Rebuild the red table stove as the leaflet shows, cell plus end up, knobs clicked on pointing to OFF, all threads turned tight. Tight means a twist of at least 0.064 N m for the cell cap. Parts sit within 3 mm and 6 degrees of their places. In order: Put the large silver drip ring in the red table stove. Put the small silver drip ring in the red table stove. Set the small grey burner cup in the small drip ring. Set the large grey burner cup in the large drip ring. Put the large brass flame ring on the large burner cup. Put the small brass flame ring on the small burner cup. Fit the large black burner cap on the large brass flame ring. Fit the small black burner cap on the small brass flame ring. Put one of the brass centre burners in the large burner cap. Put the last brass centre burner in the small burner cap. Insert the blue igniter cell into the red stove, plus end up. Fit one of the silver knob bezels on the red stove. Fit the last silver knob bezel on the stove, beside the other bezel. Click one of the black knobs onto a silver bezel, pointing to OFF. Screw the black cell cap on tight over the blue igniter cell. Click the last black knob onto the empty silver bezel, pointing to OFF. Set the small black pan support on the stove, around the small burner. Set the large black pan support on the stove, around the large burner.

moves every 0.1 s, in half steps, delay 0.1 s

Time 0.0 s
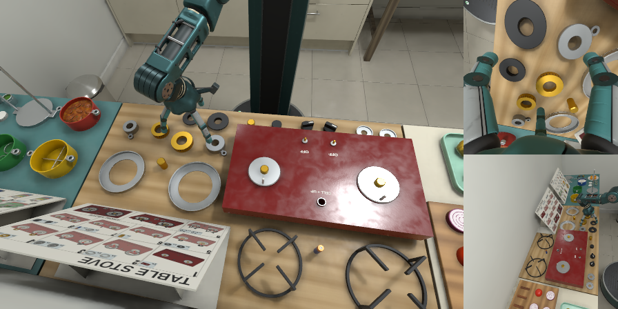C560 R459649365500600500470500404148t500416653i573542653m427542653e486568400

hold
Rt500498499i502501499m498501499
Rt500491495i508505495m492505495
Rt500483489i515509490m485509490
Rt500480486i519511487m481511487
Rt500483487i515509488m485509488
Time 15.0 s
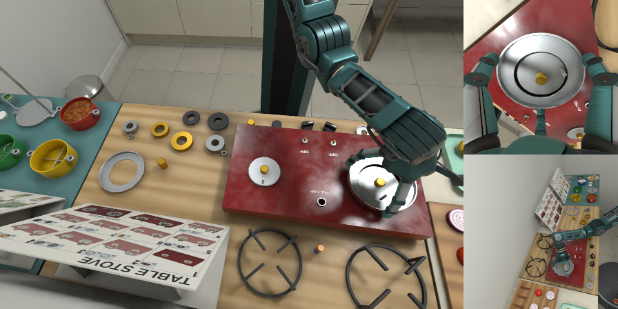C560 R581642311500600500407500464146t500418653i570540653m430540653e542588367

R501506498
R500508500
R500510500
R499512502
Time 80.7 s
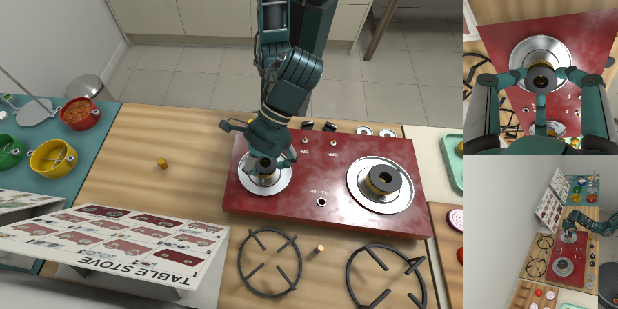C560 R512635322500600500571500571054t500465652i531518652m470517652e521615389

R500510500i485490495m514489495
R500512500i486490496m514489495
R500510500i486490496m514489495
Ri485490495m514489495
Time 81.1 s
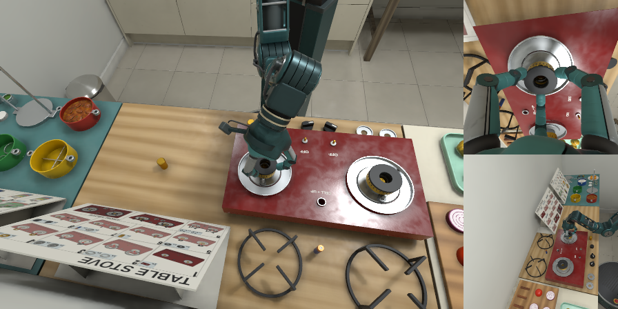C560 R512637322500600500571501571054t500465652i531518652m470517652e521616390

Ri485490495m514489495
Ri485490495m514489495
Ri485490495m514488495
Ri485490495m514488495
R500502500t500508498i490494497m509492497
R500500500t500502499i498498499m502498499
Rt500499500i501500500m499500500
R500498500t500499500i501501500m499501500
Rt500498500i502501500m499501500
Rt500498500i502501500m498501500
Rt500495500i504502500m496502500
Rt500496500
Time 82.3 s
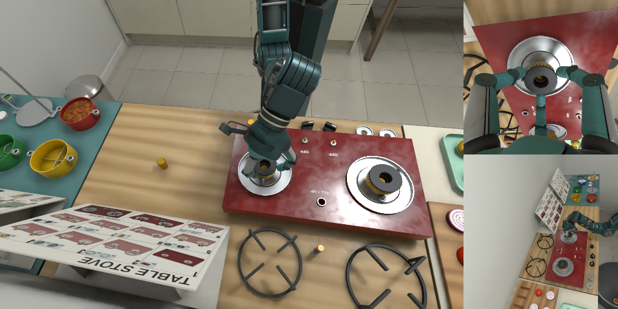C560 R512637322500600500571500571060t500461652i534520652m467519652e521616390

Rm497502500
R499494502
R496478505500502500500
R485464517500504500500t500503500i497498500m503498500
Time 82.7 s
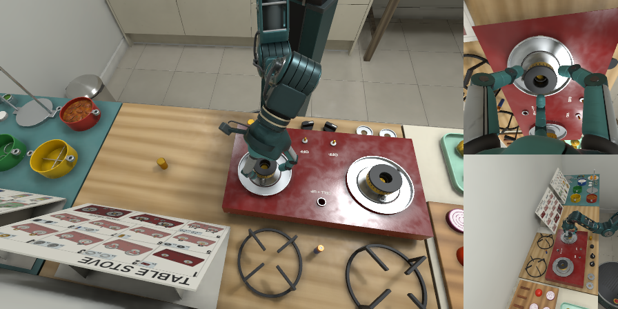C560 R512637322500600500571500571067t500458652i536521652m464521652e521616390

R465460544500510500500t500509500i492495500m508495500
R446466570500516500500t500511500i490494500m510494500
R433480587499522502500t500511500i490494500m509495500
R426490596497524503500t500503499i495497499m504498499
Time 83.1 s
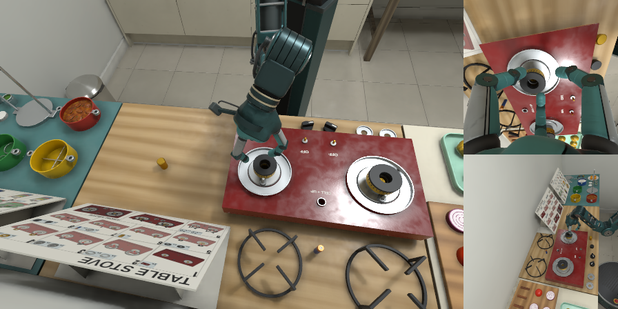C560 R505629331500600499576501565053t500465652i530517652m470517652e518617391

R427494598494526507500t500500501i499500500m500500501
R427492600492528508500t500500501i499499500m501500500
R425490600491530510500t500506499i493496498m507496498
R422490597493534511500t500503500i499499500m502499500
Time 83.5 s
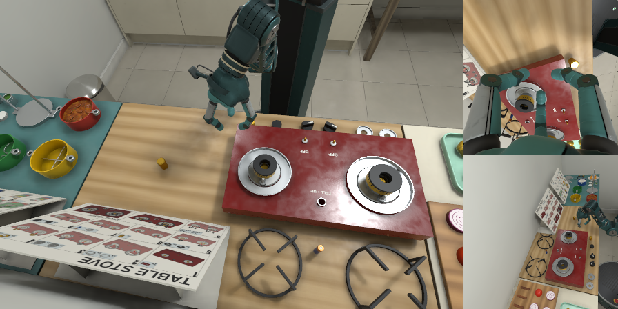C560 R489627351496600494587507549044t500469653i526515652m473515652e513623403

R418492594495538509500t500505499i495497499m505497499
R415494589498542508500t500499500i502501501m498501501
R412496586498546506500t500499500i502501501
R414500586501548504500
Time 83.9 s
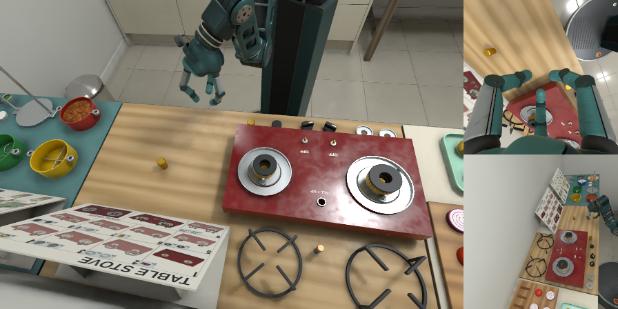C560 R472625371488599491596514523034t500474652i521512651m478513652e509626414

R420506594502548501500
R433516600502548499500
R456532606502548494500
R479546606503544488500
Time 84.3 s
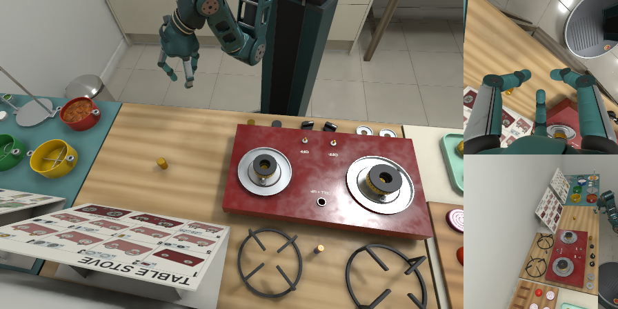C560 R455626391485599496598514489038t500472652i524514652m476514652e504627420

R497558593503538482500
R508560571503530482500
R507552541502518486500
R503538519502508492500
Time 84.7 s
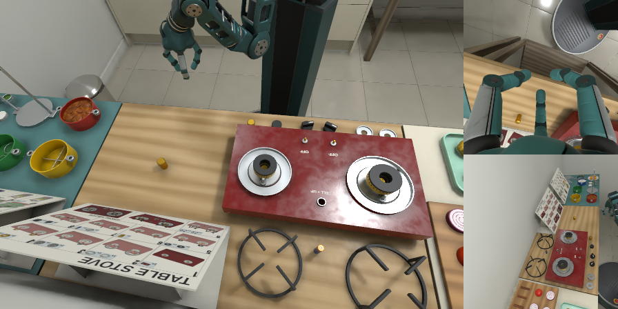C560 R454638411497600499592503461038t500472652i524514652m476514652e509629430

R500520506
hold
hold
hold
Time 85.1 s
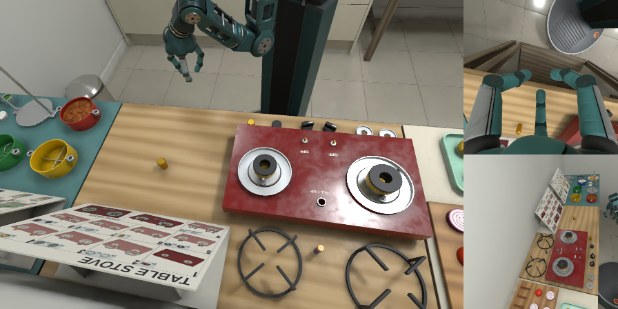C560 R454643414500600500591500458038t500472652i524514652m476514652e512629432

B500500503
R498500499500502500500 B500500512
B500500525
R501500498500500500500 B500500537
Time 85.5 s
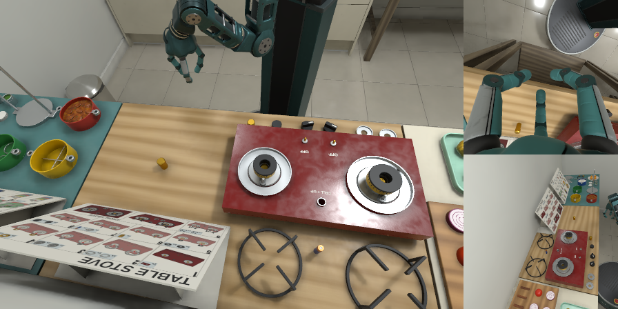C560 R455643411500600500592500461038t500472652i524514652m476514652e512629431

B500500547
R502500499 B500500556
B500500563
B500500570
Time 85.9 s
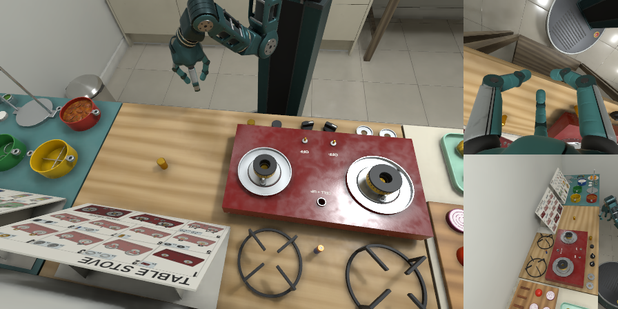C560 R463643399500600500597500476038t500472652i524514652m476514652e516629429

B500500574
B500500577
B500500579
B500500579
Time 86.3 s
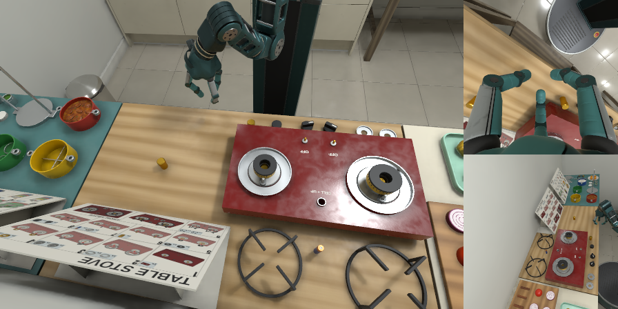C560 R477643385500600500600500499038t500472652i524514652m476514652e521629426

B500500576
B500500571
B500500566
B500500559
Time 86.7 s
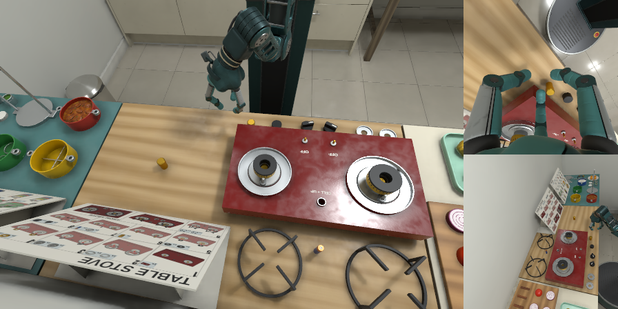C560 R493643375500600500598500521038t500472652i524514652m476514652e527629424

B500500550
B500500540
B500500529
B500500518
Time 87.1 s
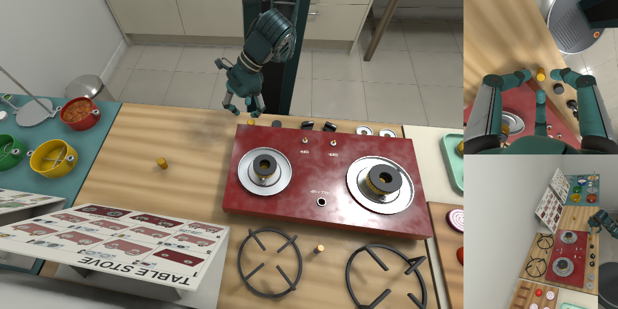C560 R503643370500600500594500533038t500472652i524514652m476514652e531629424

R498500501
hold
hold
hold
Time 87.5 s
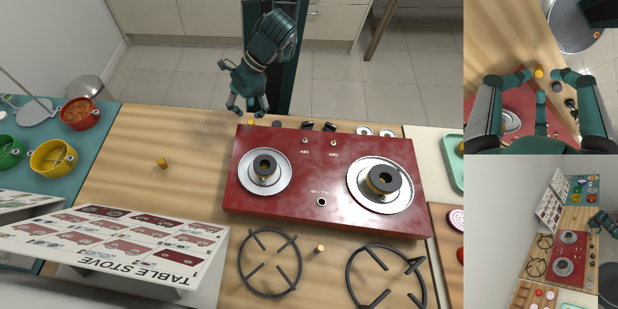C560 R503643370500600500594500534038t500472652i524514652m476514652e531629424

hold
R504514499500498500500
R507530496
R507540498500498500500
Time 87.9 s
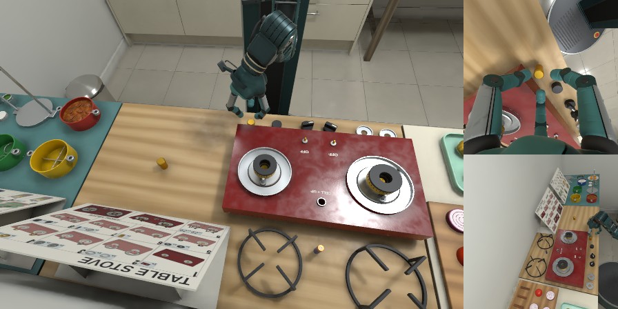C560 R504646370500600501594500535038t500472652i524514652m476514652e532629426

R504544499500498500500t500502500i498499500m502499500
R502540499t500507500i493496500m506496500
R502530499t500511500i490494500m510494500
R500516500t500511500i490494500m510494500
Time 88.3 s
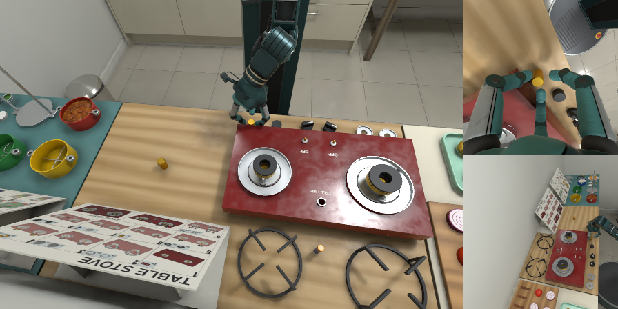C560 R505654370500600501593500536031t500476652i521512653m479512652e533630431

Rt500501500i497498499m502499499
R500500500t500504497i494497496m508496495
Rt500509494i490494492m514492491
Rt500511494i489493492m515491491
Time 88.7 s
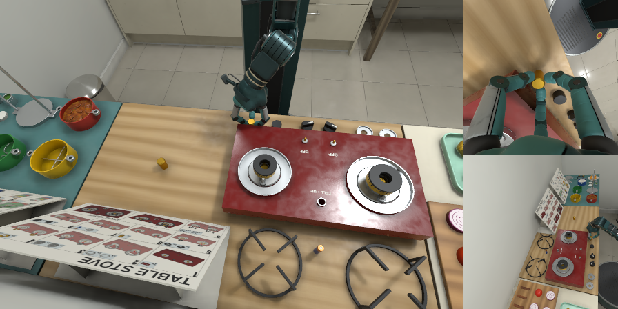C560 R505655370500600501593500536020t500480652i513507651m482510652e533630432

R500500500t500513494i490494494m515491492
Rt500511496i494496497m513493494
Rt500509497i496498499m510494496
hold
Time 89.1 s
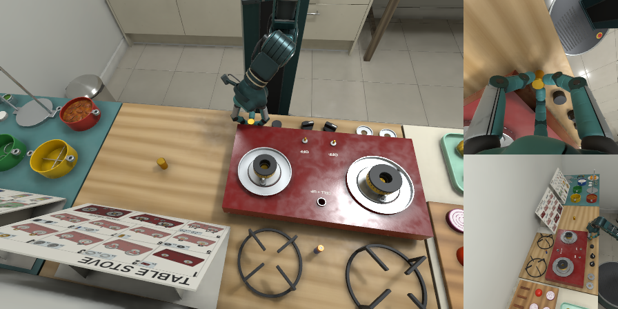C560 R505655370500600501593500536018t500480652i511507649m483510652e533630432

hold
R500478500m511493495
R501452498498498501500
R502422486495494505500
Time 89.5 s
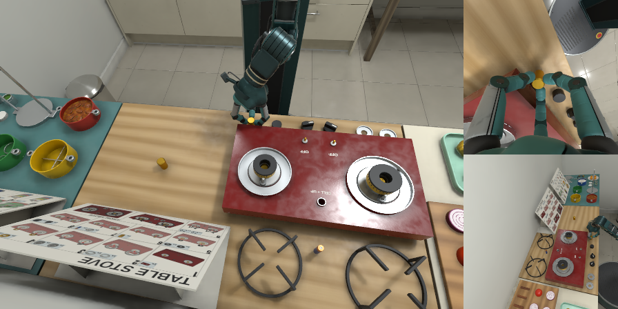C560 R505652370500600500593500536019t500480652i512507650m483510652e533630431

R508402469492488508500t500510496i495497497m511493494
R522398444486480513500t500511495i493496496m513492493
R535408425486472515500t500512494i492495495m514491492
R555422413489466511500t500513494i491494495m515490492
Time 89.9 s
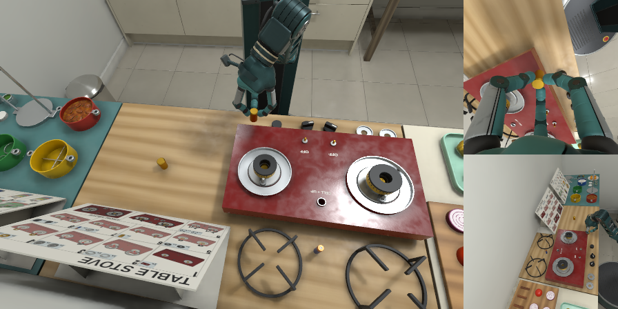C560 R508632361493599491588511546018t500480652i511506650m483510652e531628417

R570440411494464507500i492495496m515490492
R586464414499466502500i492495496m515490492
R597486419505468495500i492495496m515490492
R605502421508468492500i492495495m515490491
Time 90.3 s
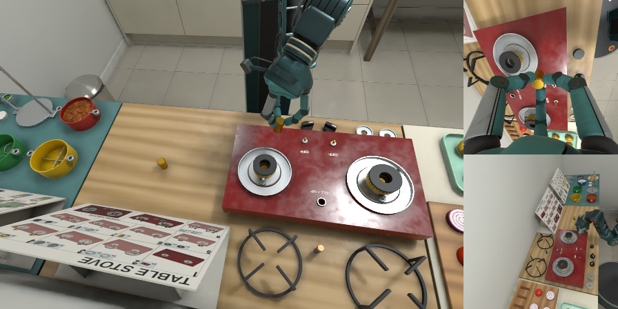C560 R524621342491599486573516567018t500480652i511506650m483510652e536623398

R608510424511470491500i492495495m515490491
R611512429512472493500m515490492
R612510431512474495500i492495496m515490492
R615508436509474496500m515490492
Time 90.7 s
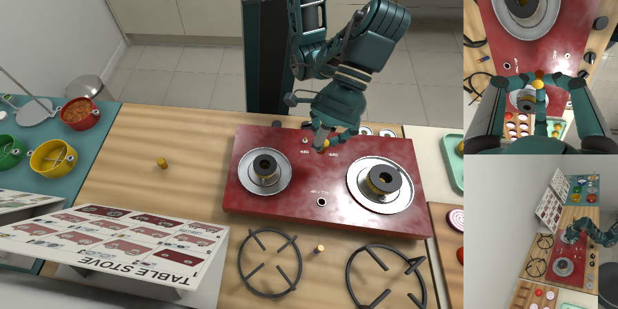C560 R551623324498600496555504583018t500480652i511506650m483510652e548614384

R616506441507476496500m515489492
R613506450503478497500i492495496m515489492
R602510460501478498500i492495496m515489492
R573518474501484498500i492495496m515489492
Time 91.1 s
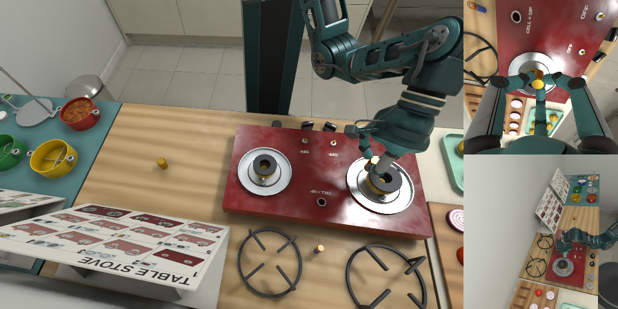C560 R572624314499600500541500591018t500480652i511506650m483510652e556607378

R541524486499492498500i492495495m514489491
R514518494499498498500i492494495m514489491
Ri492494495m514489491
Ri493495496m514489492
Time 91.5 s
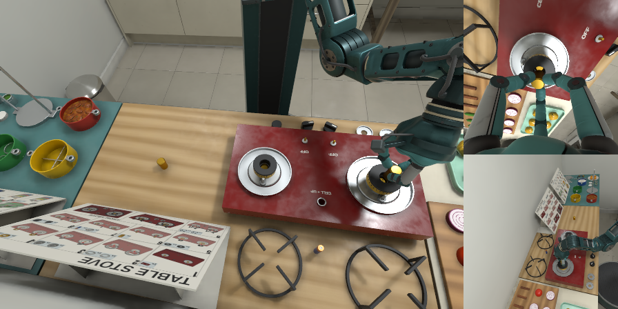C560 R580627311500600500536500593018t500480652i511506650m483510652e561604377

Ri493495496m514489492
R500502500498500499500i493495496m514489492
R499502502496500501500i493495496m514489492
R496504505492500500500i493494496m514488492
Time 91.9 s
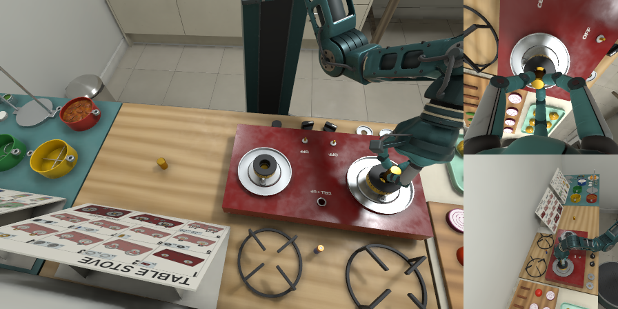C560 R580628311500600499536501593018t500480652i511506650m483510652e561605378

R496506505494500500500i493494496m514488492
R499510502i493494496m514488492
R501510498i493494496m514488492
R500512500i493494496m514488492
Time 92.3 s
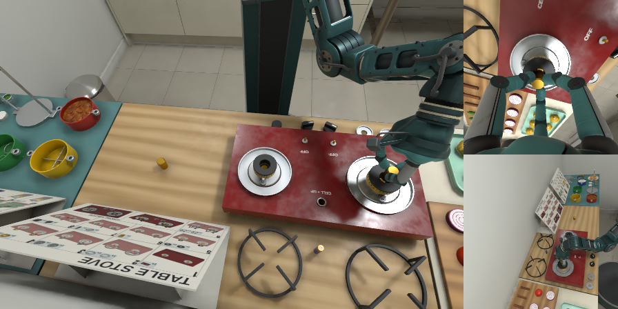C560 R580629312500600496536504593018t500480652i511506650m483510652e560607380

R500512500i493494496m514488492
R500510500i493494496m514488492
R499510502i493494496m514488492
R499510502i493494496m514488492
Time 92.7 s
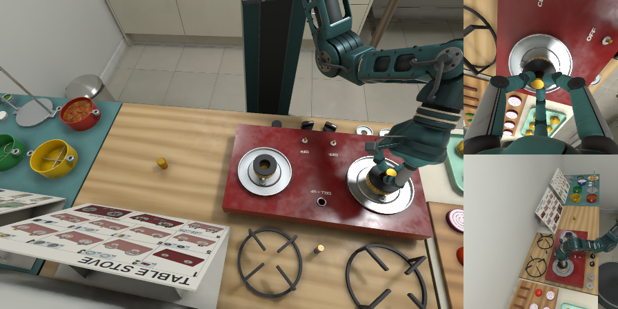C560 R580632312500600496536504593018t500480652i511506650m483510652e560608381

R500512500i493494496m514488492
R500512500i493494496m514488492
R498512499i493494496m514487492
Ri493494496m514487492
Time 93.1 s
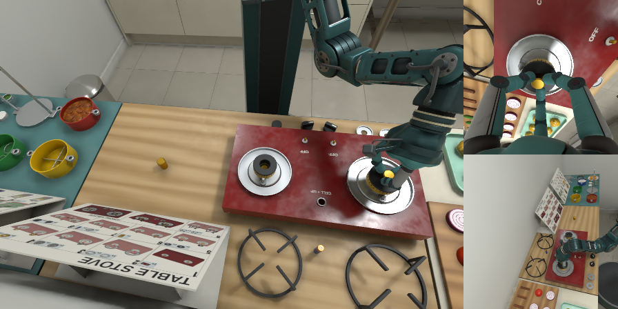C560 R580634312500600496536504593018t500480652i511506650m483510652e559609382

R500502500i493494496m514487492
Ri493494496m514487492
Ri493494496m514487491
Ri494495496m513489492
Rt500506497i497497498m506494496
Rt500499500i500500501m500500501
R500500500i501500500m499500500
R500498500t500499500i502501500m499501500
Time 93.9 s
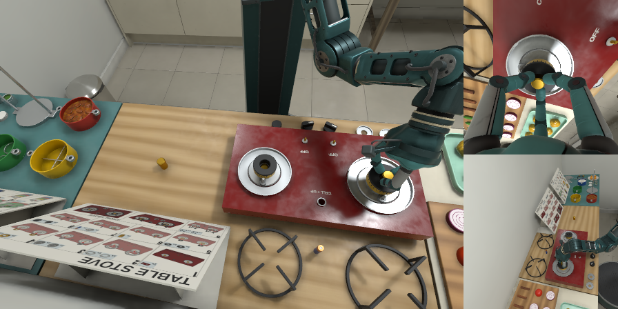C560 R580635312500600496536504593021t500479652i512507651m482511652e559609382

Rt500498500m498501500
Rt500498500i503501500m498501500
Rt500498500
Rt500499500i505503501
Ri505503501
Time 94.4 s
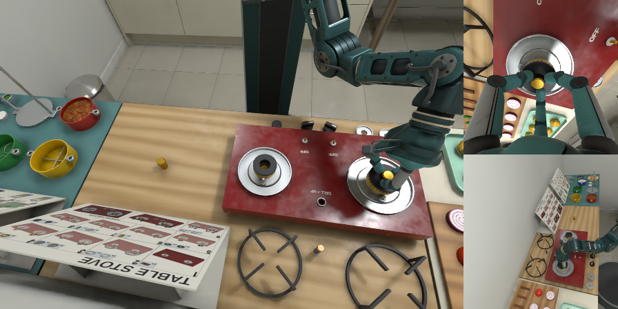C560 R580634312500600496536504593026t500476652i515509651m479512652e559609382

R498488499i505503502
R498468499i504502501
R472460496500506500500
R429468493500516500500
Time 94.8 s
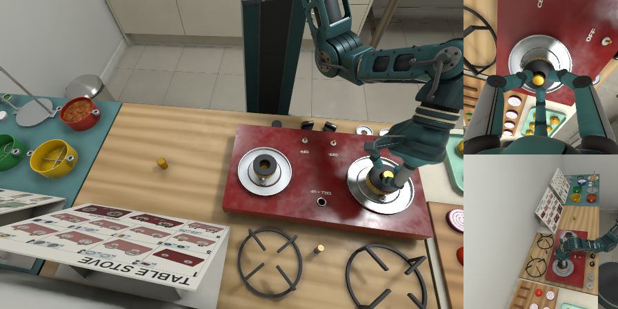C560 R578629311500600496538504593031t500476652i520512652m479512652e559607380

R392480493501524498500
R373492494502528499500
R368500497502530499500
R368502499502530501500
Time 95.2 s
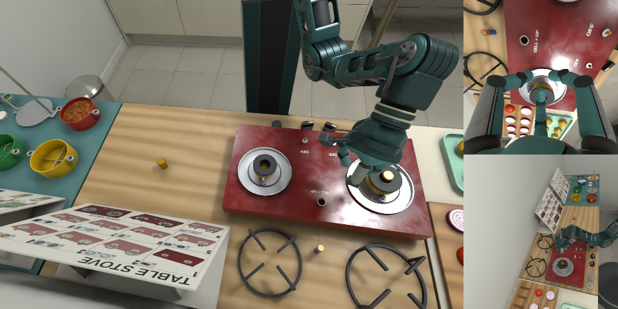C560 R556627310500600497553503585031t500476652i521512652m479512652e551608378

R368500503502530501500
R369500510500532500500
R368502513500534500500
R367502515502532501500
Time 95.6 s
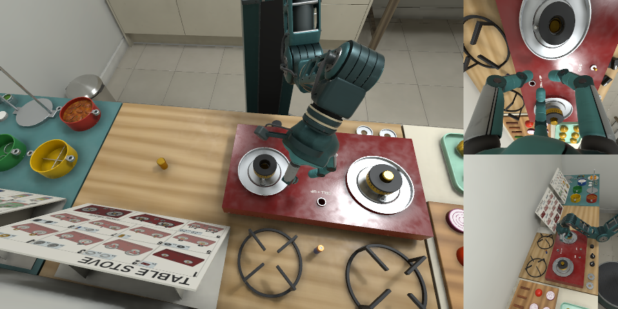C560 R523627312501600497574502568031t500476652i521512652m479512652e534610377

R367500517502532501500
R369500522502532501500
R370500527502532501500
R372500529502532501500
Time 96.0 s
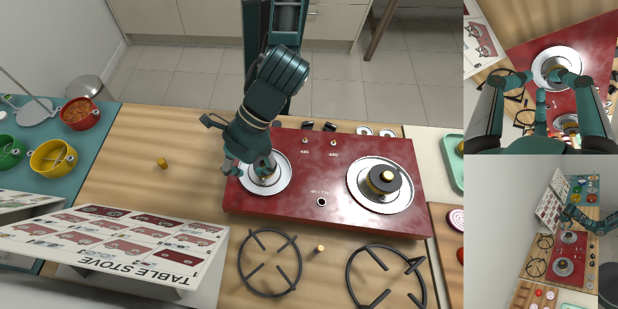C560 R498627316501600498586500551031t500476652i521512652m479512652e524610377

R373500533499532502500
R374500536499532502500
R373506540502532501500
R377514541502530501500
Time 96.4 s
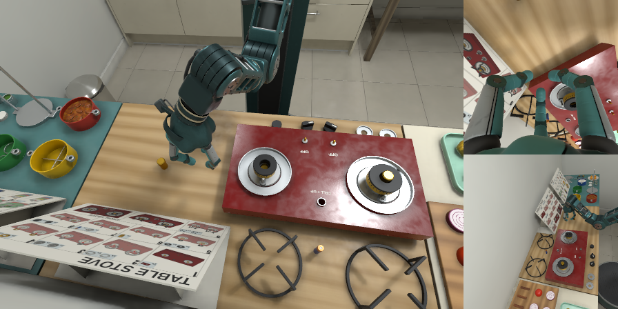C560 R470627323501600499596500529031t500476652i521512652m479512652e511608378

R380528544501528502500
R386544544501526502500
R405562538499522502500
R429574530499516502500
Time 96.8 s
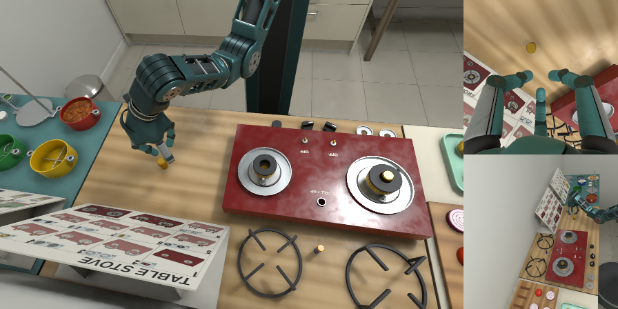C560 R445635333501600500600499508031t500476652i521512652m479512652e498605382

R459572520499510502500
R483556508499506502500
R498532499
R502512499
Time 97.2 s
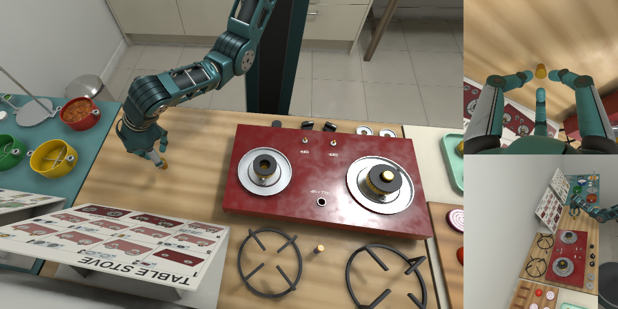C560 R437649336500600500600500501031t500476652i521512652m479512652e495606386

R502502499
hold
hold
hold
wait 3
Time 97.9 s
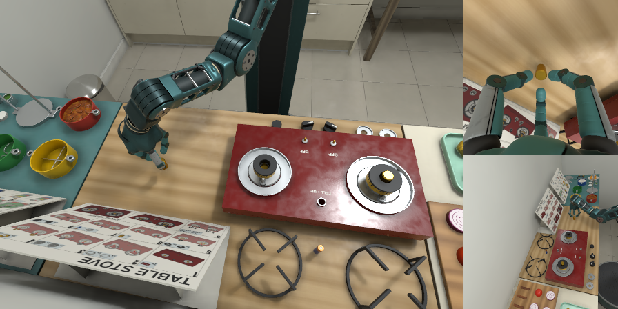C560 R437649336500600500600500501031t500476652i521512652m479512652e496607386

R500512500
R500524500t500502500i498499500m502499500
R502528501t500508500i494496500m504498500
R502524501t500510500i492495500
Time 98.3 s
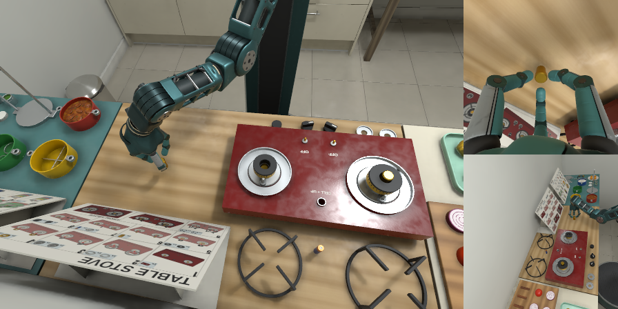C560 R437652336500600500600500501029t500477652i520512652m480512652e496607386

R500514500t500505500i496498500m504498500
R500506500t500499500i501500500m502499500
Rt500504498i494497497m507496497
Rt500510495i488493493m513493493
